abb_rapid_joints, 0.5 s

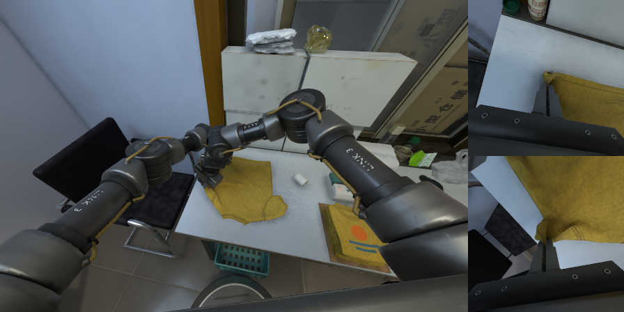R joints 94 -4 -118 84 -44 -2 42, 534 84 69, 15 30 -94, -66 -68 -32, 3. L joints 76 -7 -99 36 -47 -12 -66, 725 -16 27, 44 -19 -88, -30 -95 6, 3. Torso joints 701. Base. Camera 131 -7 648, 70 -7 -71, -9 -100 0
T_ROB_R: MoveAbsJ [93.6,-4.2,-118.4,83.7,-44.1,-1.9,42.4], vmax, fine, tool0;
T_ROB_R: g_MoveTo 3.3;
T_ROB_L: MoveAbsJ [76.1,-6.7,-98.9,36.4,-47.4,-11.5,-66.2], vmax, fine, tool0;
T_ROB_L: g_MoveTo 2.5;
Set_torso [700.7];
Set_base [0.0,0.0,0.0];

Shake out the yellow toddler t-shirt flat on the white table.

T_ROB_R: MoveAbsJ [97.6,-1.6,-118.8,90.3,-45.0,-1.6,37.3], vmax, fine, tool0;
T_ROB_R: g_MoveTo 1.1;
T_ROB_L: MoveAbsJ [77.4,-6.5,-98.1,40.4,-48.7,-14.6,-63.9], vmax, fine, tool0;
T_ROB_L: g_MoveTo 0.0;
